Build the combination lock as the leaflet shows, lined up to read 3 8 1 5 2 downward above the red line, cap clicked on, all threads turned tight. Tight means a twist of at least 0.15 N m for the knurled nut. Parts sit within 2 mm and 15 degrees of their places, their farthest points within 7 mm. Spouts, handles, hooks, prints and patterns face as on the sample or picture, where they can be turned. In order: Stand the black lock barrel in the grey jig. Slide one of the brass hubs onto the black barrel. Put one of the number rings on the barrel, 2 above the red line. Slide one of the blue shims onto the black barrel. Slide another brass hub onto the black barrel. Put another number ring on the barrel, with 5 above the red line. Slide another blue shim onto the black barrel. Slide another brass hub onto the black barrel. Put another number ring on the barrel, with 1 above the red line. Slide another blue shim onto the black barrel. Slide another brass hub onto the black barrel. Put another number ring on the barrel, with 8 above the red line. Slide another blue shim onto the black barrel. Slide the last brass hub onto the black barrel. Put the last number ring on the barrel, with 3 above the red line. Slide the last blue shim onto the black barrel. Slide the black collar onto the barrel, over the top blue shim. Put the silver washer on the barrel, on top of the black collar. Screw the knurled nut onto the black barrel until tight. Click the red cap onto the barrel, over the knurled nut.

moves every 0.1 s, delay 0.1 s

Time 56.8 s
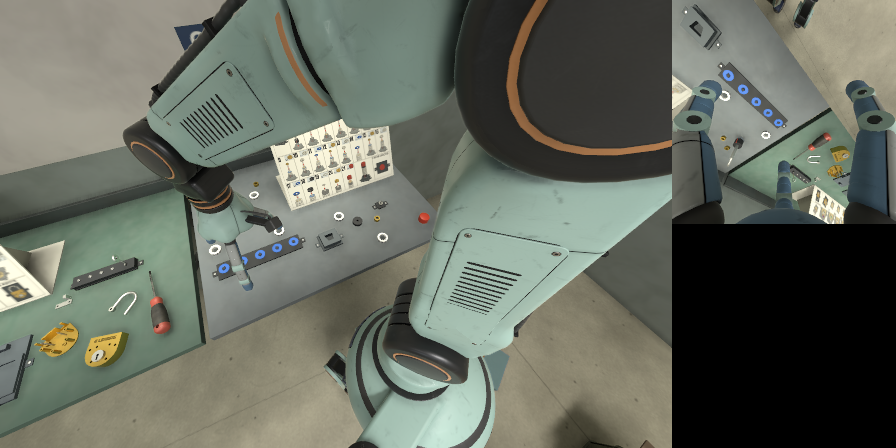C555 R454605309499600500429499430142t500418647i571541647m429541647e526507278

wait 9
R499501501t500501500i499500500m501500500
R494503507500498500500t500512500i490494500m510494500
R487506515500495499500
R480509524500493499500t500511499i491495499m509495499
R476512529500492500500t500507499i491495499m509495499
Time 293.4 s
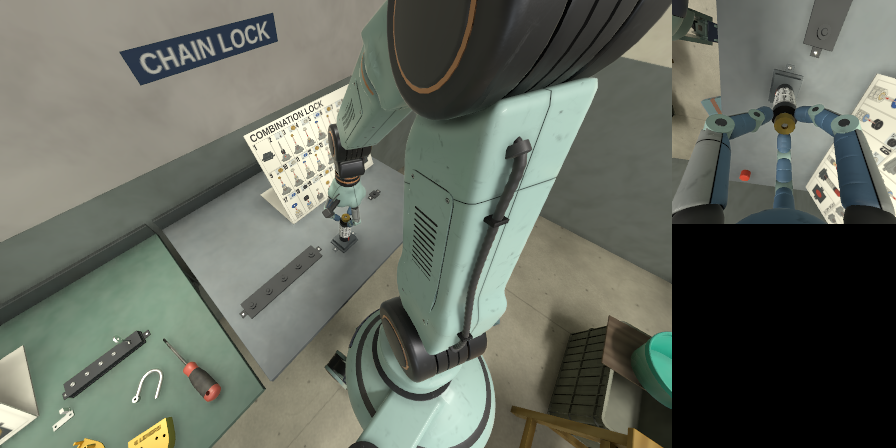C555 R507633350500600500435500576030t500477646i520511646m480512646e523509292

R500500500500446500500
R500500500499446500500
R500500500499445500500
R500500500500446500500
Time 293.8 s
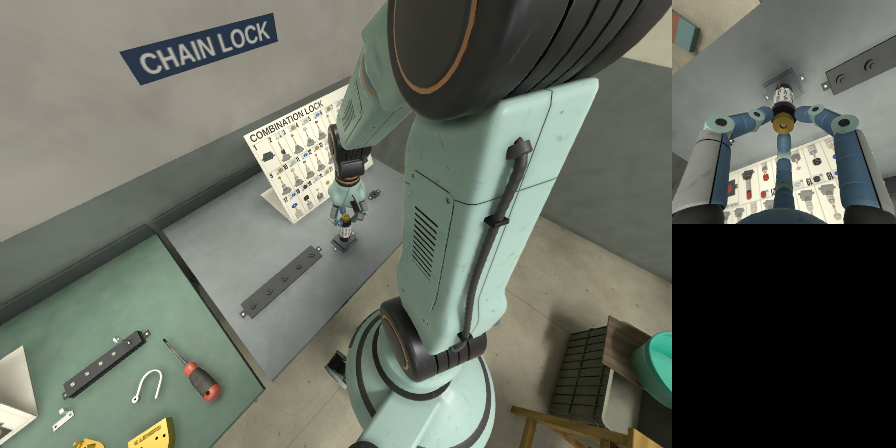C555 R507633350500600500400500505030t500477646i520511646m480512646e523509292

R500500500500445500500
R500500500500445500500
R500500500500445500500
R500500500499445500500
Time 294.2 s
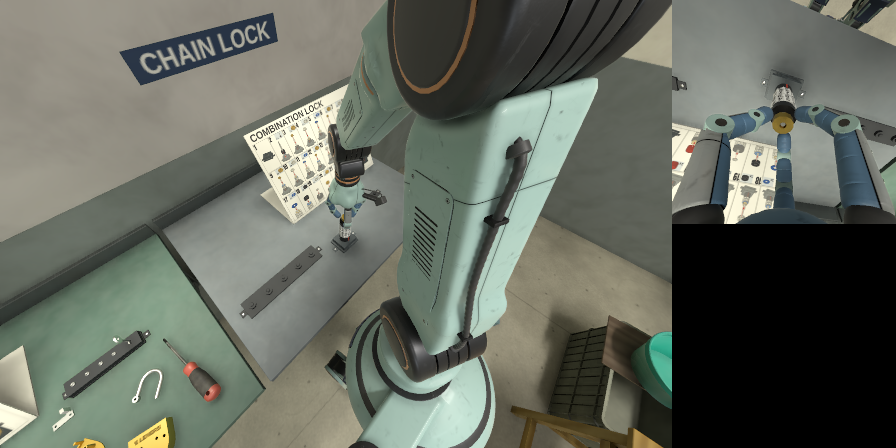C555 R507633350500600501429500430030t500477646i520511646m480512646e523509292

R500500500499447500500
R500500500500455500500
R500500500500465500500
R500500500500481500500
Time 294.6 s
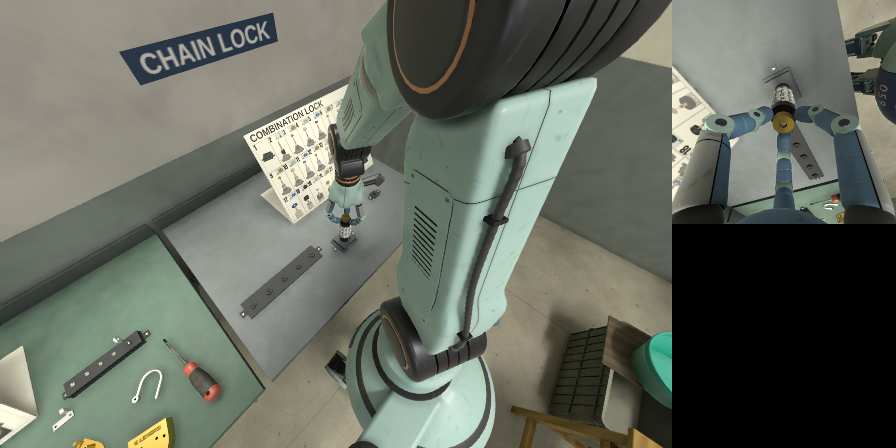C555 R507633350500600500494500400030t500477646i520511646m480512646e523509292

hold
hold
R500500500500509500500t500505500i496498500m504498500
R500500500500520500500
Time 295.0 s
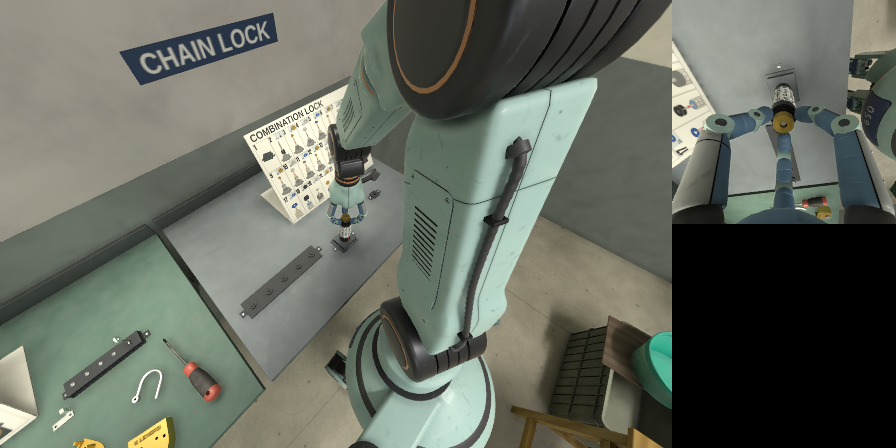C555 R507633350500600500505500400030t500477646i520511646m480512646e523509292

R500500500500534500500t500505500m504498500
R500500500501546500500t500501500m504497500
R500500500501550500500t500503498i496498498m504497498
R500500499500551500500t500507497i491495496m508495496
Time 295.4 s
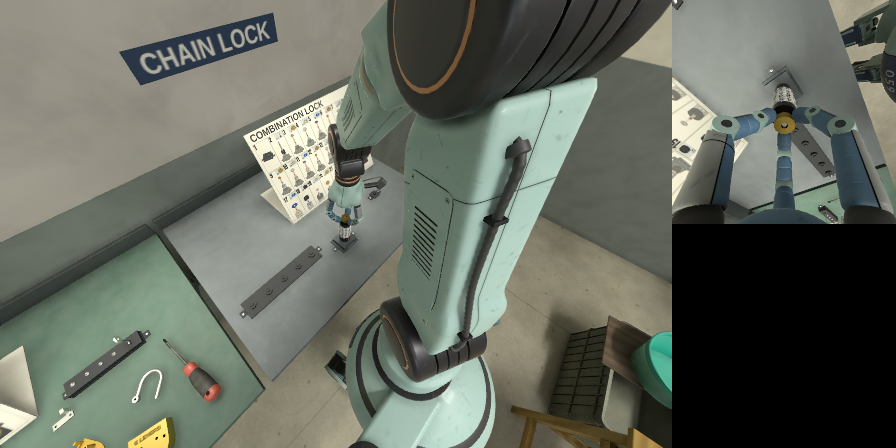C555 R507633350500600501450501414023t500481647i517510647m484510647e523509292

R500500500500552500500t500510496i488493494m510494494
R500499500500553500500t500509496
R500499500500552500500
R500499500500551500500m509494495
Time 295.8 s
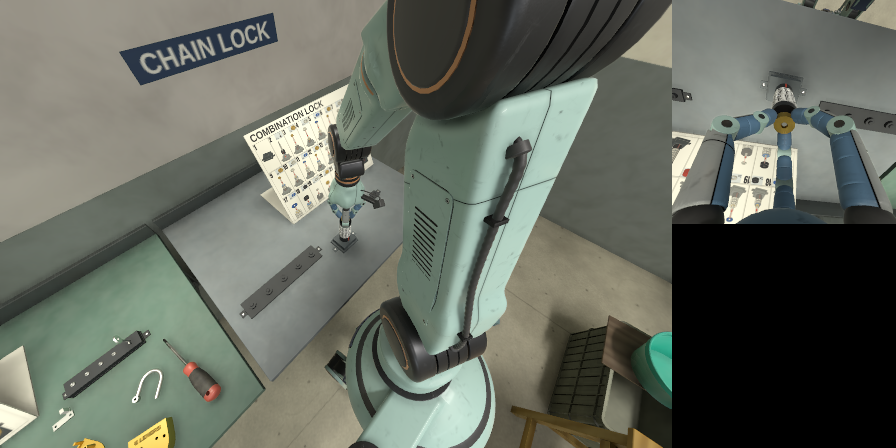C555 R507634350500600500406500465020t500482646i516509646m485509646e523509292

R500499500501552500500i489494494
R500499500501552500500
R500499500500552500500
R500499500500552500500
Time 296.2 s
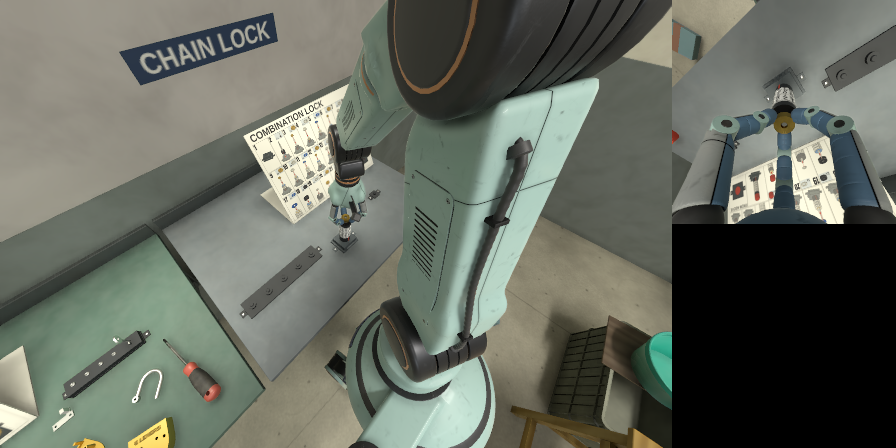C555 R507634350500600501413500550020t500482646i516509646m485509646e523509292

R500499500500552500500
R500499500500551500500
R500499500501552500500
R500499500501551500500
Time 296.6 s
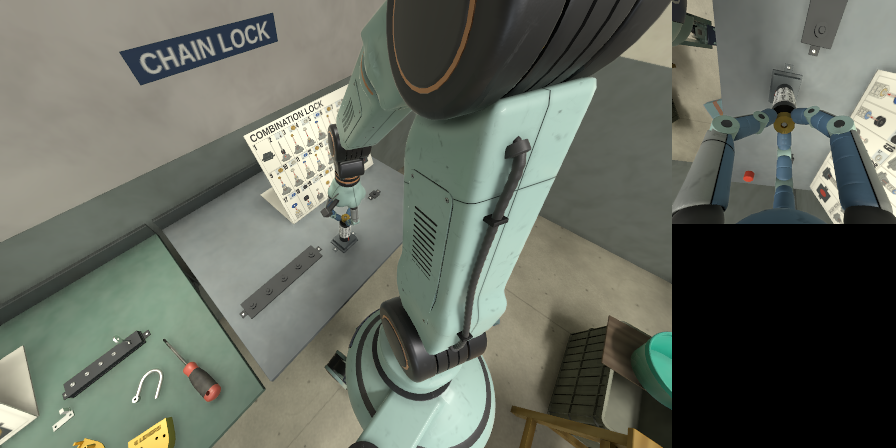C555 R507634350500600500474500597020t500482646i516509646m485509646e523509292

R500499500500551500500
R500499500500552500500
R500499500501552500500
R500499499501552500500
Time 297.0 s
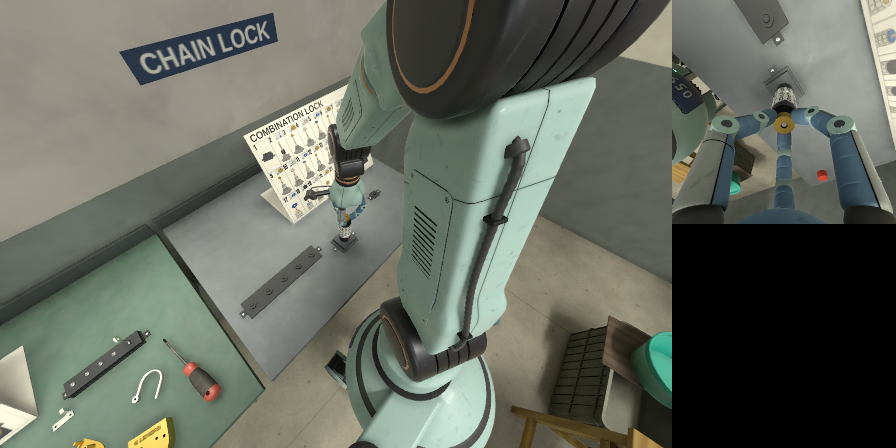C555 R507634350500600500550500587020t500482646i516509646m485509646e523509292

R500499499500552500500
R500499500500551500500
R500499500500551500500
R500499500501552500500
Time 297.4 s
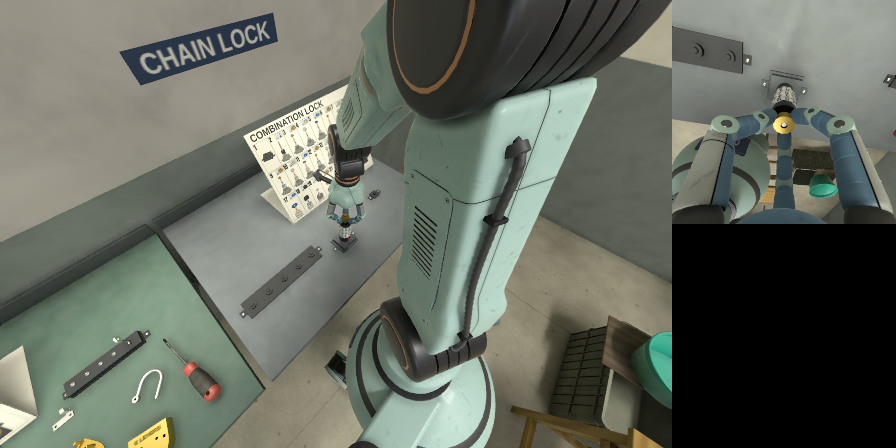C555 R507634350500600500596500527020t500482646i516509646m485509646e523509292

R500499500501552500500
R500499500500551500500
R500499500500552500500m509493495
R500499500500551500500
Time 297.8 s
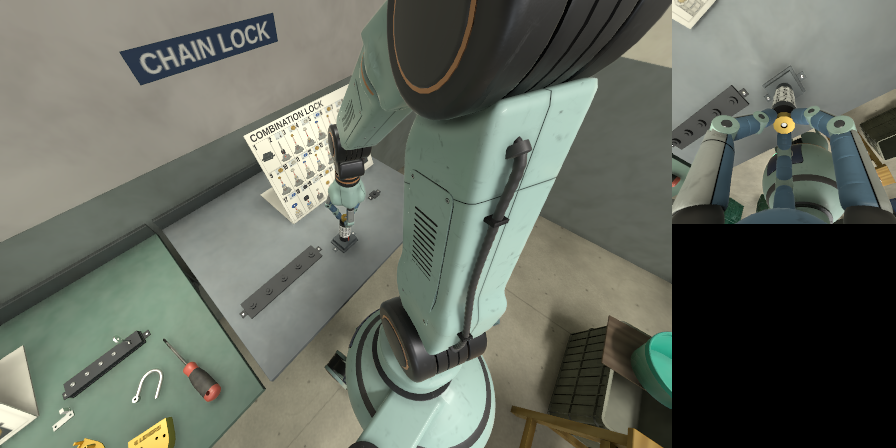C555 R507634350500600500591500459020t500482646i516509646m485509646e523509292

R500499499500543500500
R500499500500533499500
R500499500500519499500
hold
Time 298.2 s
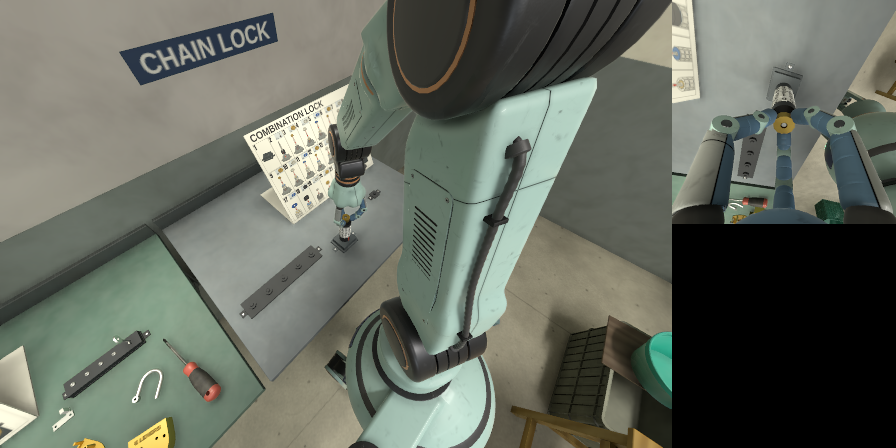C555 R507634350500600500548500412020t500482646i516509646m485509646e523510292

hold
hold
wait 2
R500498500
hold
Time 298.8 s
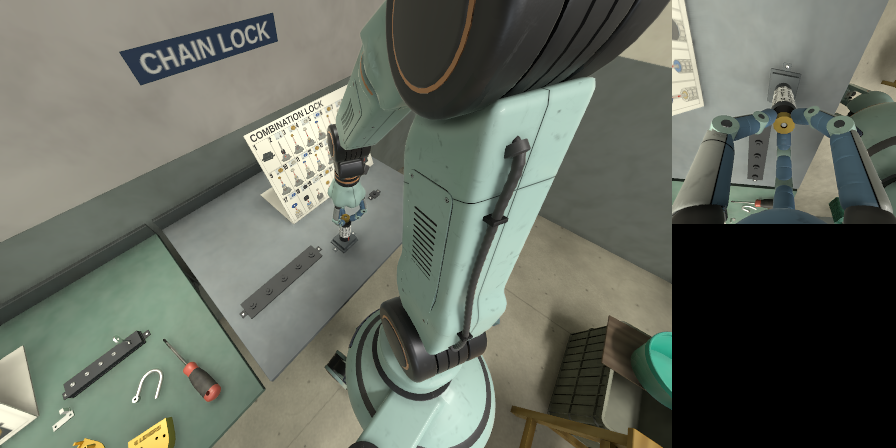C555 R507634350500600500544500410020t500482646i516509646m485509646e523510292

hold
hold
R500499500500498501500t500504498i495497498m505497498
R500499500500494501500t500499500i499500500m501500500
R501499499500485500500t500498500i502501500m498501500
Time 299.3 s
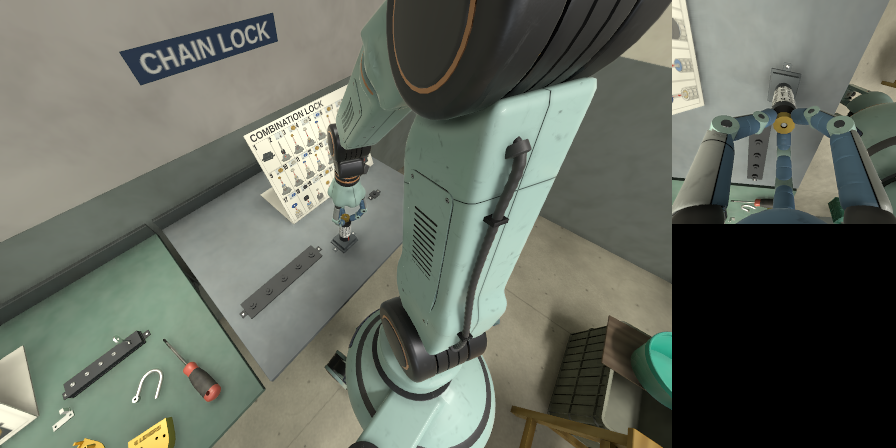C555 R507633350500600500546500411020t500482646i516509646m484509646e523509292

R500499499500475500500t500497500i503502500m497502500
R500499500500462500500
R500500500500452500500
R500501500500446500500
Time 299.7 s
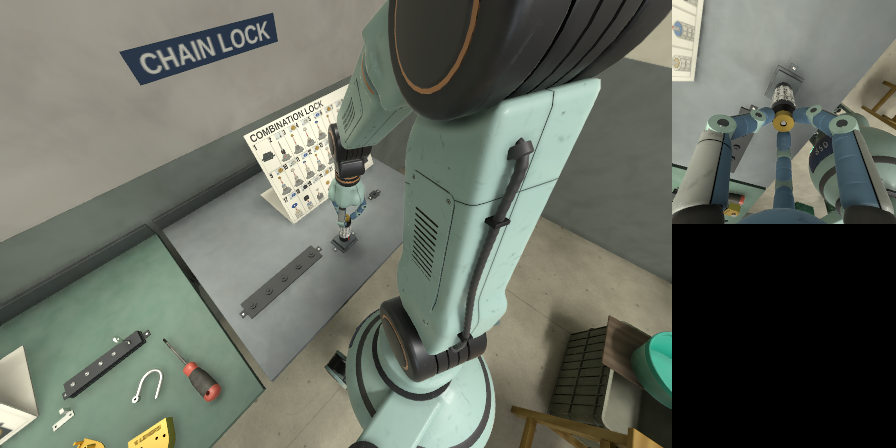C555 R507633350500600500580500441027t500478646i519511646m482510646e523509292

R500501500500445500500t500499500m499501500
R500500500499446500500i501500500
R500500500499445500500t500499500i501501500m499501500
R500500500500445500500
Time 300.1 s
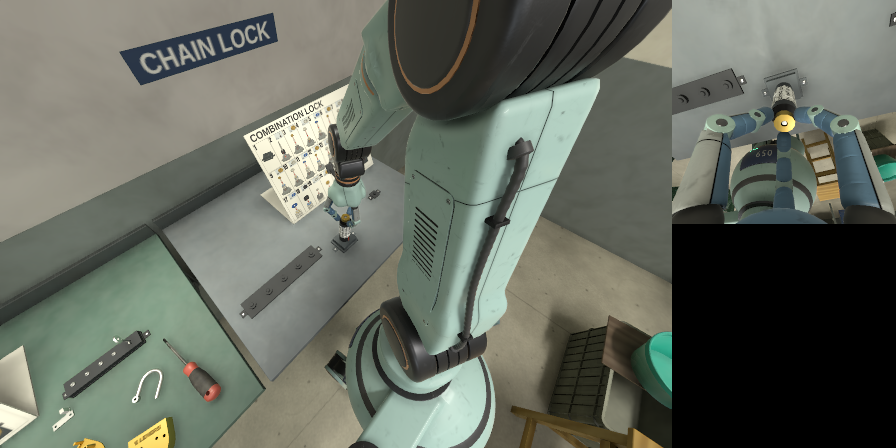C555 R507633350500600500598500519029t500477646i519511646m481511647e523509292

R500500500500445500500
R500500500499446500500
R500500500499445500500
R500500500500446500500
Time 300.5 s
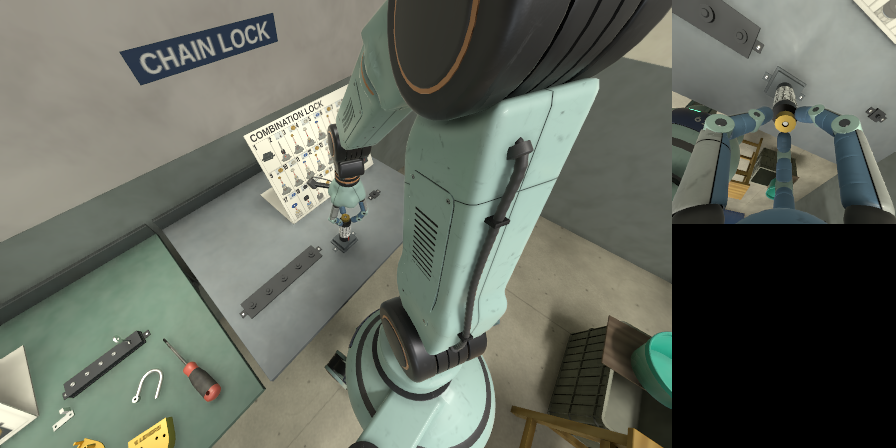C555 R507633350500600500561500579030t500477646i520512646m480512647e523509292

R500500500500444500500
R500500500499444500500
R500500500499445500500
R500500500500446500500
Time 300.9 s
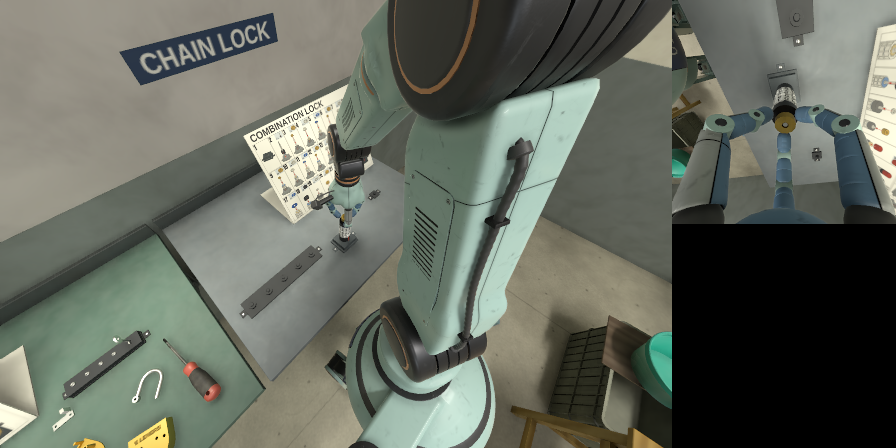C555 R507633350500600500482500598030t500477646i520512646m480512647e523509292

R500500500500446500500
R500500500499445500500
R500500500499445500500
R500500500500445500500
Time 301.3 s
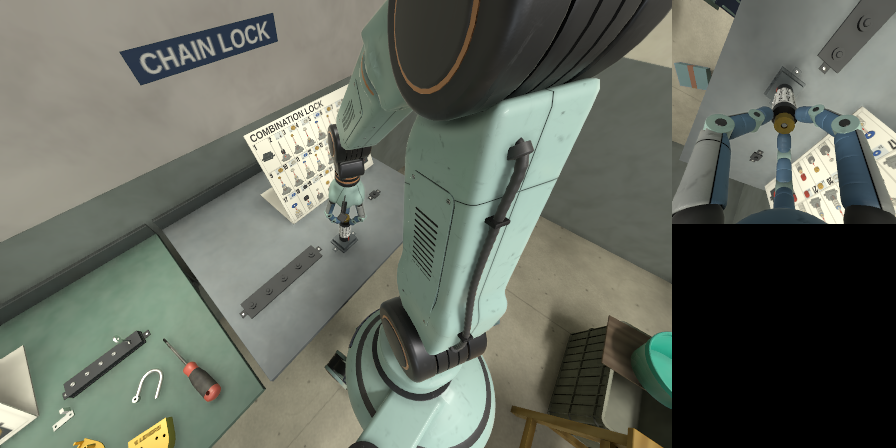C555 R507633350500600500410500544030t500477646i520512646m480512647e523509292

R500500500500446500500
R500500500499446500500
R500500500499445500500
R500500500500446500500
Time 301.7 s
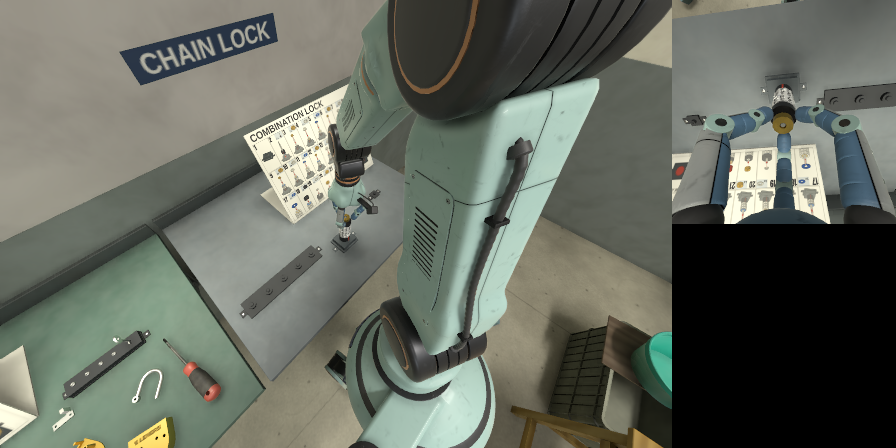C555 R507633350500600500407500464030t500477646i520512646m480512647e523509292

R500500500500445500500
R500500500500445500500
R500500500500447500500
R500500500500455500500
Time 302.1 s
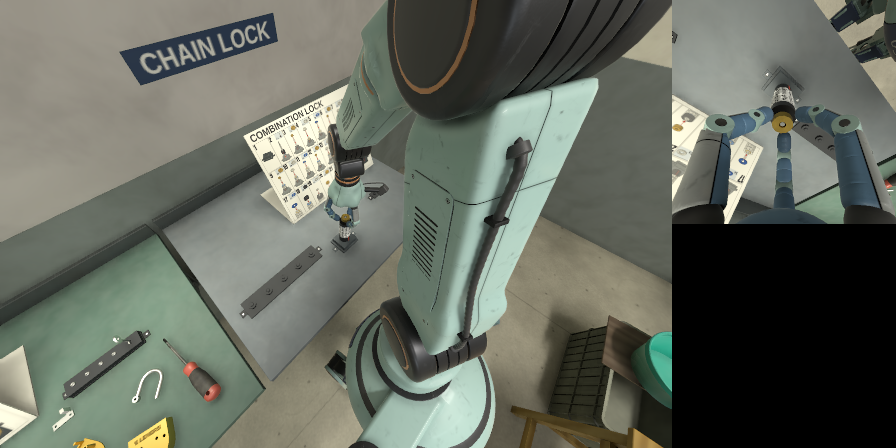C555 R507633350500600500463500407030t500477646i520512646m480512647e523509292

R500500500500465500500
R500500500500480500500
R500500500500493500500
hold
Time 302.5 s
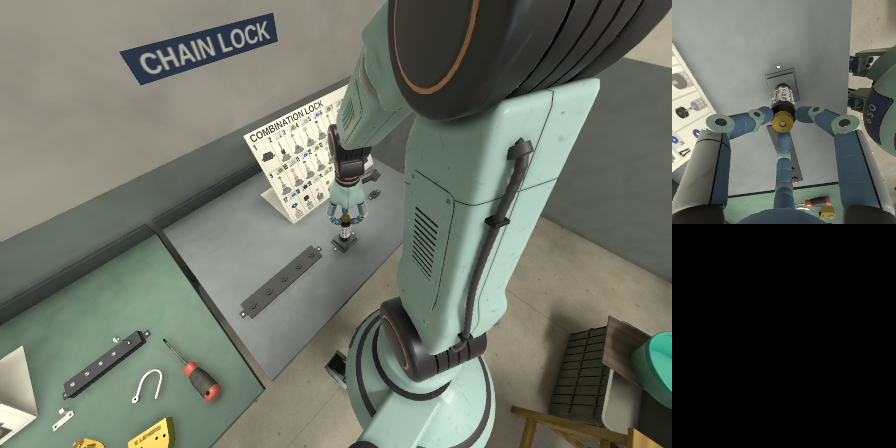C555 R507633350500600501504501400030t500477646i520512646m480512647e523509292

hold
hold
hold
R500501500
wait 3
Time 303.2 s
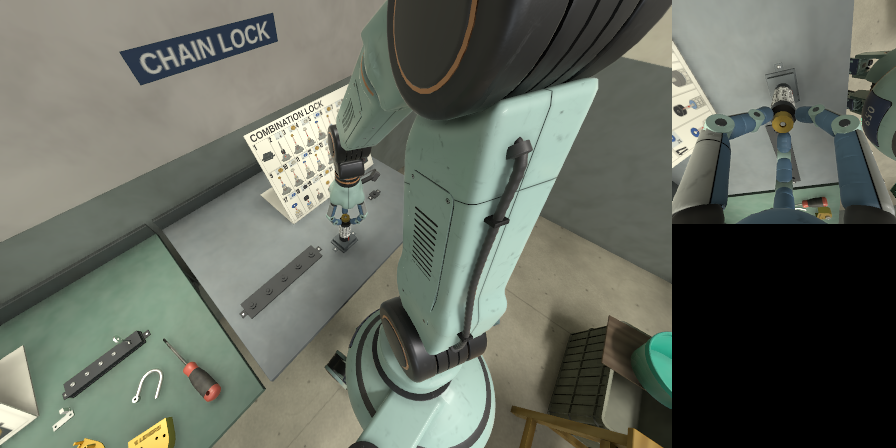C555 R507634350500600501505501400030t500477646i520512646m480512647e523509292

R500500500500509500500t500504500i497498500m504497500
R500500500500520500500
R500500500500534500500t500504500i497498500m504497500
R500500500500545500500t500504500i496498500m504498500
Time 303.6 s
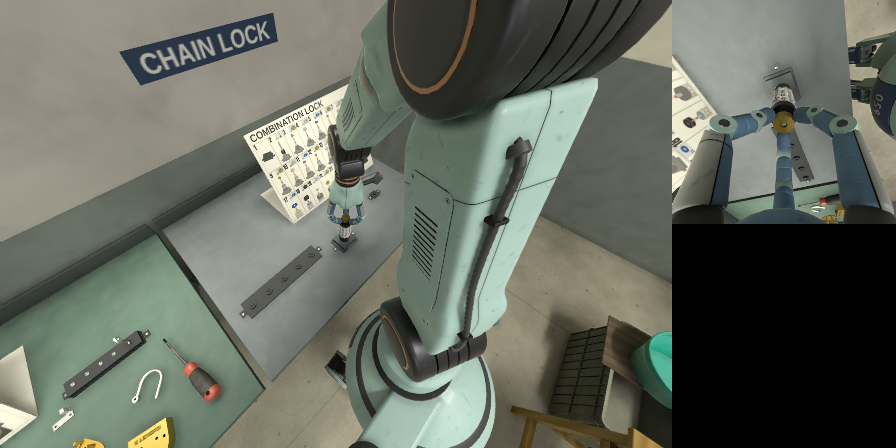C555 R507634350500600500476500403024t500480646i518510646m483509647e523509292

R500500500500551500500t500501500i499500500m501500500
R500500500500552500500t500504498i495497497m505497497
R500500500500552500500t500507496i490495495m510494494
R500500500500553500500t500509495i487493493m512492493
